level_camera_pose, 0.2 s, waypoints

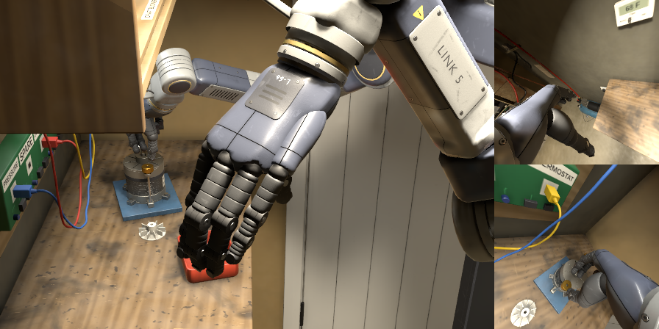R -214 665 1270, -1 100 1, -61 -1 79, 29, tips 15 25 125, 24 69 125, 6 69 125, -10 40 66, -21 39 60. L -7 326 495, -7 100 6, 66 1 75, 96, tips 15 12 123, 21 -106 124, 4 -106 125, -13 -107 122, -28 -104 102. Base. Camera 1678, 0 48 88, 100 0 0
R446666567499600501439499579029t500500500i500500500m500500500r500500500l500500500 L498582374493600506566501575096t500500500i500500500m500500500r500500500l500500500 B500500500

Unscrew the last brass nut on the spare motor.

R447668567500600500439500579030 L498581374
